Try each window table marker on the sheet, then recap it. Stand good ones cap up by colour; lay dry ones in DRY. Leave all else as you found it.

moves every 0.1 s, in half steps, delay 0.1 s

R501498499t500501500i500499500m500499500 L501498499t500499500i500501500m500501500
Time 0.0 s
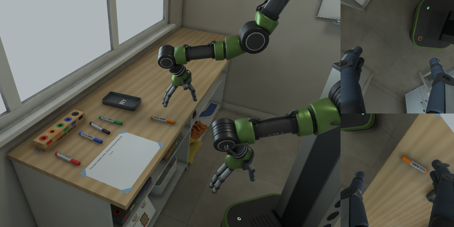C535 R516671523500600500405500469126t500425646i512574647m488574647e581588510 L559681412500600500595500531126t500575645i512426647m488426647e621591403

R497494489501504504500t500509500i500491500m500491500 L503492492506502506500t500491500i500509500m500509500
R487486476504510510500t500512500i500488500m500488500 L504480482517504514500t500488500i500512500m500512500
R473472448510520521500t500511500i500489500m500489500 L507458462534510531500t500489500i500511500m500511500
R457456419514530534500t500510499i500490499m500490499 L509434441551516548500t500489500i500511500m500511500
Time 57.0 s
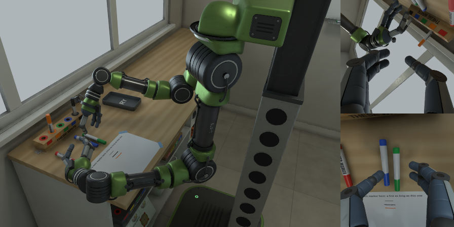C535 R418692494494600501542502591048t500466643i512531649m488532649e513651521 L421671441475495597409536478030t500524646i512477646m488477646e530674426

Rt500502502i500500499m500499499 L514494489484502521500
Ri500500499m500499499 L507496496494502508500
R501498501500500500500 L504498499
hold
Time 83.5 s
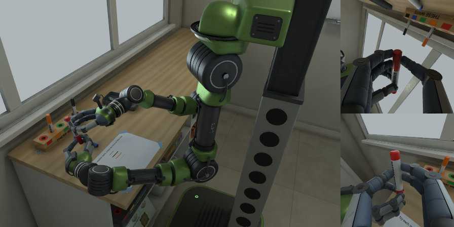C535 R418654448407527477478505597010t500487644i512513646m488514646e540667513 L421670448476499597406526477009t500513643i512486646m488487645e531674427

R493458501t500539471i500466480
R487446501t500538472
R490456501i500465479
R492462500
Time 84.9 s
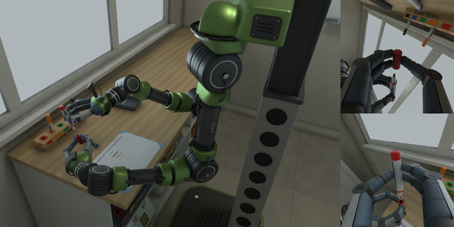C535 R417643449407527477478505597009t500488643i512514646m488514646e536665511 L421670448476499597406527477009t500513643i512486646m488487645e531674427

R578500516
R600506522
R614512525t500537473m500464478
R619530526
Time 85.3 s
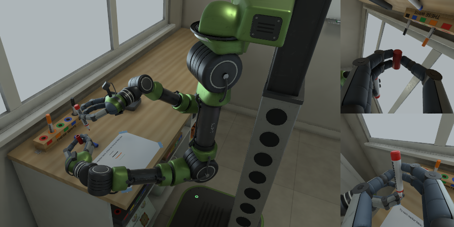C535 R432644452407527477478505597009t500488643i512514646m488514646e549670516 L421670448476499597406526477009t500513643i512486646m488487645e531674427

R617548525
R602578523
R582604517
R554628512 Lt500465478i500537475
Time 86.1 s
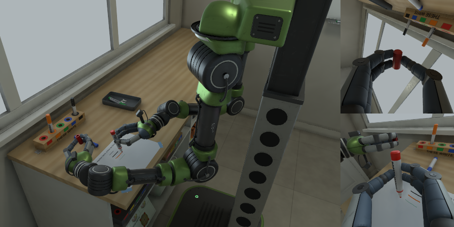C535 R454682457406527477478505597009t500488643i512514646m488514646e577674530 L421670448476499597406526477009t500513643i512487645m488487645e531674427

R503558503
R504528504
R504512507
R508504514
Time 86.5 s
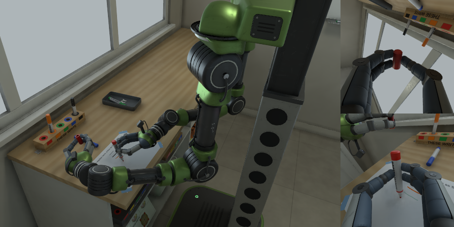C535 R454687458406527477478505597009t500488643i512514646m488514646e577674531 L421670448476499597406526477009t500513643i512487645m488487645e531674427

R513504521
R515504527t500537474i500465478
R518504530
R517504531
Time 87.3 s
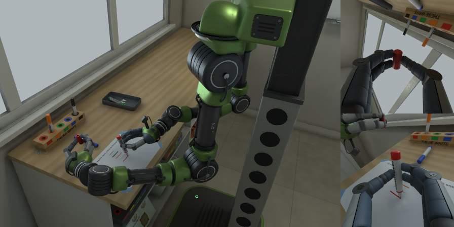C535 R458687466406527477478505597009t500488643i512514646m488514646e584674533 L421670448476499597406526477009t500513643i512487645m488487645e531674427

hold
hold
hold
R503492500
R503478500
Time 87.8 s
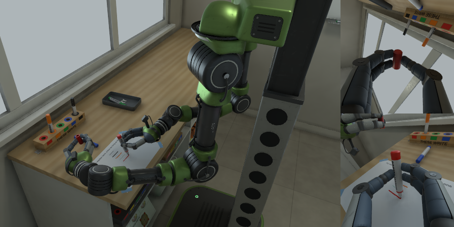C535 R458687466406527477478505597009t500488643i512514646m488514646e584674533 L421670448476499597406526477009t500513643i512487645m488487645e531674427

R503444500
R501408499t500537475i500464478m500464477
R499376499499500501500
R493358496
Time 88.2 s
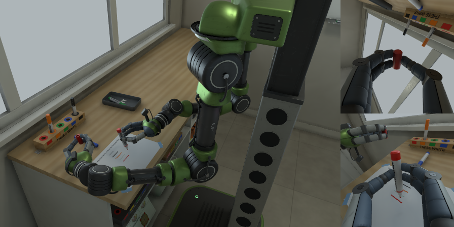C535 R458674466407527477478505597009t500488643i512514646m488514646e583674533 L421670448476499597406526477009t500513643i512487645m488487645e531674427

R476356490
R456368481
R432392474
R417418467
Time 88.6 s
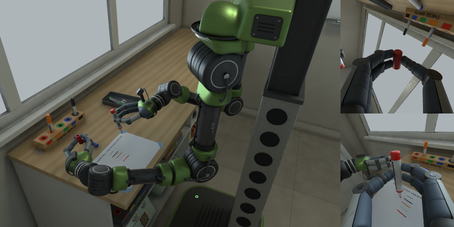C535 R451651463406527477478506597009t500488643i512513646m488514646e569674526 L421670448476499597406526477009t500513643i512487645m488487645e531674427

R407446463
R404466460
R408478461
R415486466
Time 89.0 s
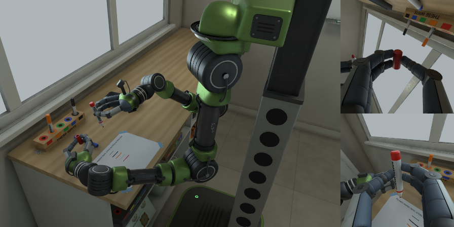C535 R434643456406527477478506597009t500488643i512513646m488514646e551671518 L421670448476499597406527477009t500513643i512487645m488487645e531674427

R422490470
R431494473
R439500476
R451506479t500536476i500464477m500463476
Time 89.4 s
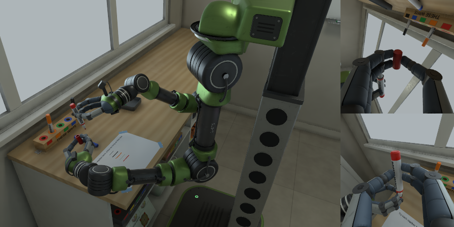C535 R421643450406527477478506597009t500488643i512513646m488514646e539666513 L421670448476499597406527477009t500513643i512487645m488487645e531674427

R466510486
R483512491
R497512497
R503508500
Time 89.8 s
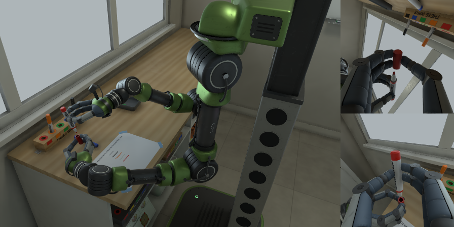C535 R416645448406527477478506597009t500487643i512513646m488514646e536665511 L421670448476499597406526477009t500513643i512487645m488487645e531674427

hold
hold
hold
R501500501
R501502501499500501500
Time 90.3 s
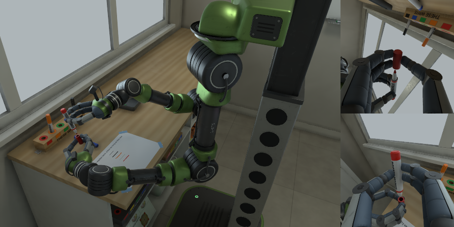C535 R416646448406527477478506597009t500487643i512513646m488514646e537665512 L421670448476499597406527477009t500513643i512487645m488487645e531674427

R503506503
R506512503499500504500
R508520503
R510526501
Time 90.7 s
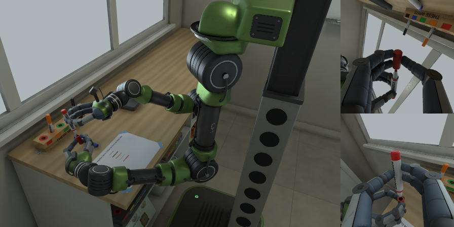C535 R416648449406525477478506597009t500487643i512513646m488514646e538666512 L421670448476499597406526477009t500513643i512487645m488487645e531674427

R511530500 Lt500465479m500537476
R511534500
R513534501500500497500
R513532501 L503500500501500501500
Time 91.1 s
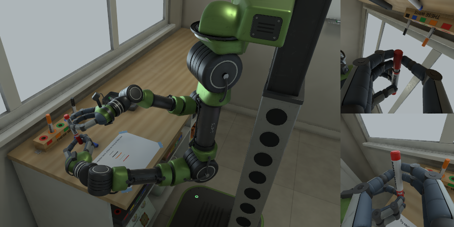C535 R418654449406525477478506597009t500487643i512513646m488514646e541667513 L421670448476499597406526477009t500515644i512488644m488488645e531674427

R513528501500500497500 L503500500503498500500t500463476m500535477
R513534501501500496500 L500496500504498501500
R513536501501500493500 L500492500504498501500
R513538501 L499488501
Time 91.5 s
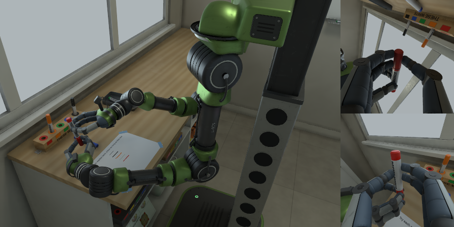C535 R419656449406525477478506597009t500487643i512513646m488514646e542668514 L421672448476498597406527477009t500515644i512489644m488488645e532674427

R511534500t500539471i500466480m500465480 Lt500459469i500531482m500533481
hold
R511528500
R511528500
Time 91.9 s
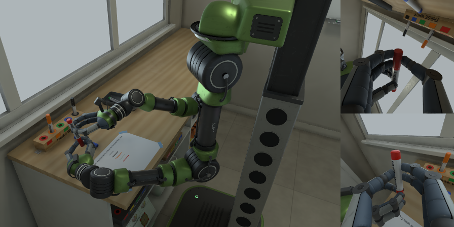C535 R419657449406526477478506597009t500488643i512514646m488514646e543668514 L421673448476498597407527477009t500513643i512487645m488487646e533674427

hold
hold
R508522500
R506514500501498496500
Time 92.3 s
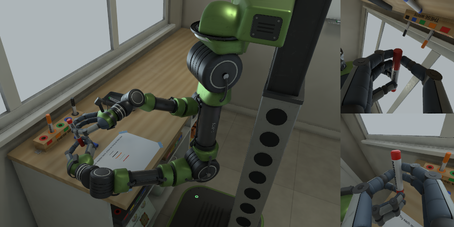C535 R419657449406526477478506597009t500488643i512514646m488514646e543668514 L421673448476498597407527477009t500513643i512487645m488487646e533674427

R503502500501500499500 L497478500500500503500
R500492500500500500500t500530481i500473486m500472486 L497480500499500501500
R500488500t500511495i500490496m500490496 L497482500497500500500
R499486501499500501500t500499500i500501500m500501500 L500486500497500500500
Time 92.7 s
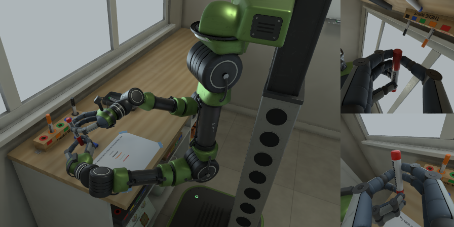C535 R418655449406526477478506597010t500488643i512515646m488515647e542667514 L421671448476498597406527477009t500513643i512487646m488486646e532674427

Rt500498500i500502500m500502500
Rt500497500i500502500m500503500 L501496501500502500500t500462472i500534480m500535479
R504496501t500497500i500503500m500503500 L494498506509502492500
R508496503t500492502i500506500m500506500 L486498511520502483500
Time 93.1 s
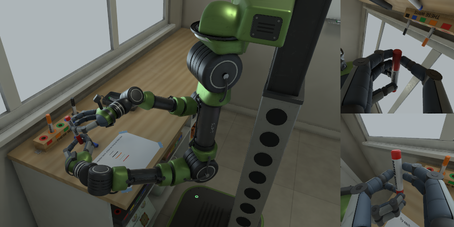C535 R418654449406525477478507597017t500484643i512518647m488518647e541667513 L420670448477498597407528478009t500512643i512486646m488486646e531674427

R517494509500500497500 L472498520541504465500
R525496517500502489500 L460498528560506449500
R521508538500506469500t500497501 L449496534571508435500
R508524559499512445500 L445496538577510427500
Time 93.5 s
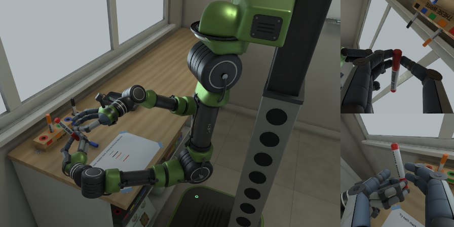C535 R421655451408532478480508598029t500477645i512523647m488523647e543668515 L414669452476474593418557495009t500512643i512486646m488486646e525674425

R485548579496522422500 L440494539577510421500
R467568592496530405500 L440492542575512417500
R457586596495536398500 L440492542571512413500
R456596597495542395500 L442490541568512410500
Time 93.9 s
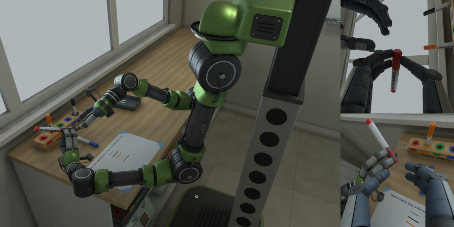C535 R416669469439579491506516599030t500476646i512523647m488523647e530662514 L401667459459447574461584538009t500512643i512486646m488486646e517673424

R457604593496544400500 L443488539563512407500
R460606587498546407500 L443486539558514406500
R467596575499542422500 L443486539556516403500
R474578559499534439500 L443486539553516400500
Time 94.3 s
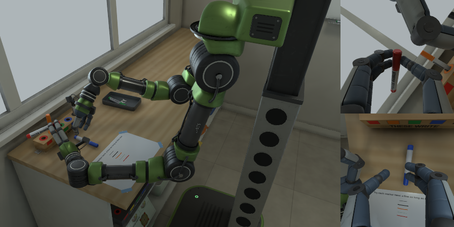C535 R410686482484599499535506594030t500476646i512523647m488523647e509647516 L391666465437451561506575566009t500512643i512486646m488486646e511672425

R486548537500522463500 L443484539547518397500
R497522517 L442482538542518397500
L442480538537518398500
L445482535533518403500
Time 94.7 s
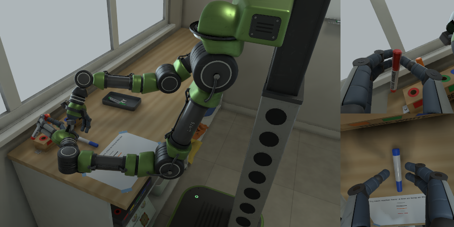C535 R408693487500600500544500590030t500476646i512523647m488523647e502639517 L379663472421484559553530579009t500512643i512486646m488486646e502670426

R503498500 L453486529524516417500
L465490521519514436500
L482494513510508462500
L494496506
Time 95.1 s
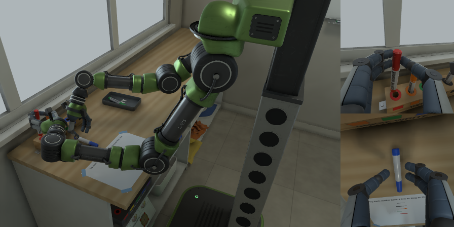C535 R408693487500600500544500590030t500476646i512523647m488523647e502639517 L373662476424505564564501576009t500512643i512486646m488486646e490665427

hold
hold
L503498500500500500500
Lt500463473i500535479m500536478
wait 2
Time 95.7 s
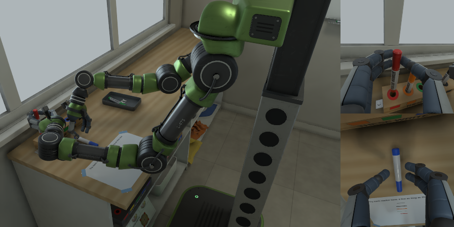C535 R408693487500600500544500590030t500476646i512523647m488523647e502639517 L372663476424507565565499576009t500512643i512486646m488486646e490665427

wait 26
R503508500 L501500501t500463474i500535478
R503520500 L501506501
R503532500 L503514503
R503538500 L503520503
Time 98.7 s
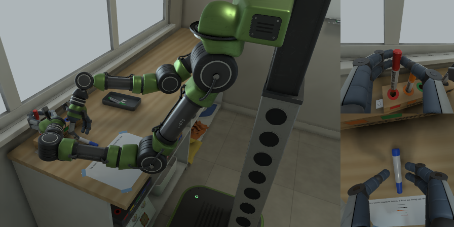C535 R408696486500600500544500590030t500476646i512523647m488523647e502639517 L372664476424507565565499576009t500512643i512486646m488486646e490665427

R504536501 L504522501
R504526501t500504500i500495500m500495500 L503522500
R503514503t500505500m500494500 L503516500
R501506501t500505500i500495500m500494500 L503510500
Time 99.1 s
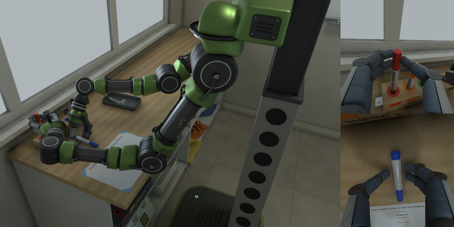C535 R408701486500600500544500590024t500479646i512520647m488520647e502639517 L372668476424507565565499576009t500512643i512486646m488486646e490665427

R503504500499502499500t500505500i500494500m500494500
Rt500505500i500495500m500494500
Rt500505500i500494500m500494500
R504504501500500500500t500505500i500494500m500494500
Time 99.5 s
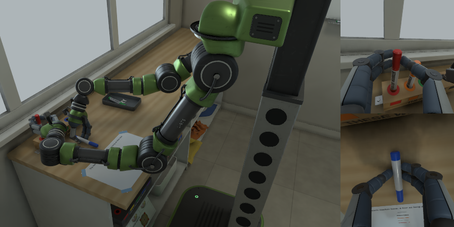C535 R408701486500600500545500589014t500484646i512515647m488515647e501638517 L373669476424507565565499576009t500512643i512486646m488486646e490665427

Rt500508497i500493498m500493498
Rt500526486i500480490m500480490
Rt500539472i500468481m500468481
Rt500541468i500465478m500464478 L501498501
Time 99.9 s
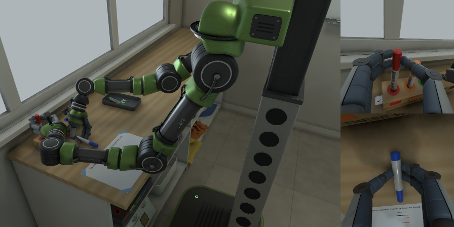C535 R408701487500600500545500589010t500487644i512514646m488514646e501639517 L373669476424507565565499576009t500512643i512486646m488486646e490665427

Ri500464478m500464478
Rt500539471
Rt500538472
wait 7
Ri500463477m500463477
hold
Lt500464475i500536477m500536477
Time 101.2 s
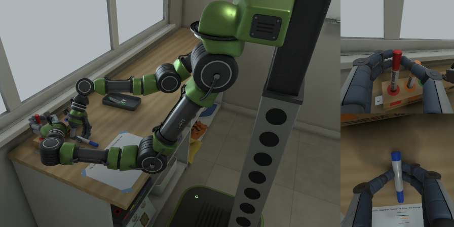C535 R408701486500600500545500589009t500488643i512514646m488514646e501639517 L372669476424507565565499576009t500512643i512486646m488486646e490665427

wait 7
Rt500537473
hold
hold
L501506501
L501516501
L501528501
L503536500t500470482i500530483m500530483
L503532500t500487495i500512495m500513495
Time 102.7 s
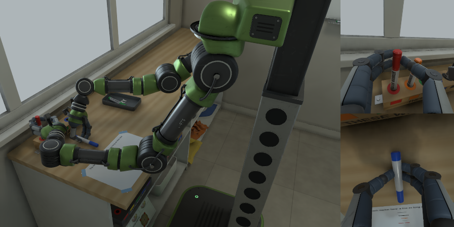C535 R408701486500600500545500589009t500488643i512514646m488514646e501639517 L372672476424507565565499576009t500512643i512486646m488486646e490665427

L503524500t500501500i500499500m500499500
Lt500502500i500498500m500498500
Lt500502500i500497500m500497500
L509498494t500503500i500497500m500497500
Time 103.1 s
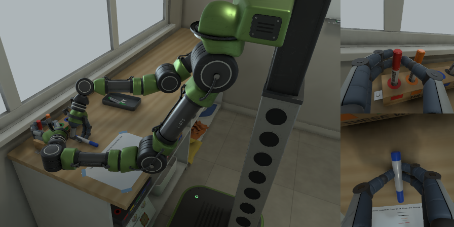C535 R408701486500600500545500589009t500488643i512514646m488514646e501639517 L373676476424507565565499576015t500515643i512484646m488484647e490665427

L518496487
L534496475497500503500t500502500i500497500m500496500
L548496463493500510500t500503501i500497500
Rt500537474i500463476m500462476 L560494458481502530500t500504501i500497500
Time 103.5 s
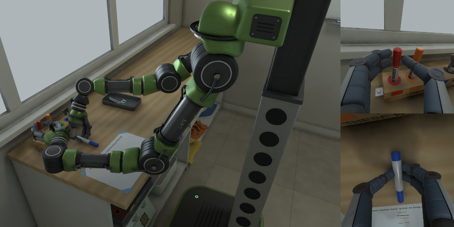C535 R408701486500600500545500589009t500488643i512514646m488514646e501639517 L376676473424507564565500576021t500518644i512481646m488480647e495667426

L565494458470504549500t500504501
L565494464457506570500t500503501m500499500
R503500500 L562494466449508585500
R504488499500498503500 L561494471443510593500
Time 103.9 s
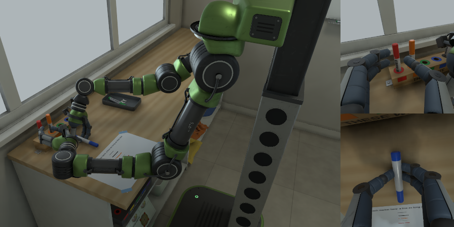C535 R408701487500600500545500589009t500488643i512514646m488514646e501639517 L387675466425495566561535571027t500522645i512478646m488478647e506671424

R507472493500496508500 L560494469442510597500
R513442482501490524500 L561492471442510597500
R521416468504482541500 L562492469442508597500t500501500
R531392449508472562500 L561490471442508597500
